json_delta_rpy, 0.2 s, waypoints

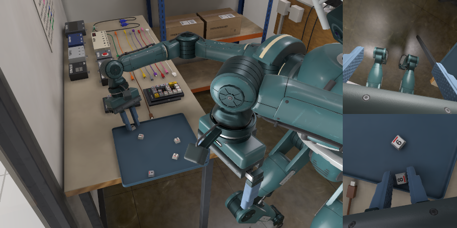R 475 -430 825, -6 35 -94, 98 20 1, 24. L 479 41 1047, 0 0 -100, 0 -100 0, 110. Base. Camera 714 264 1465, -38 -67 -64, -85 53 -4

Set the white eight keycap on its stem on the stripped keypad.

{"right": {"position": {"x": -0.1, "y": -0.1, "z": 0.1}, "grip": 0.16}, "base": {"forward": -0.1, "left": 0.0, "turn_left": 0.0}}
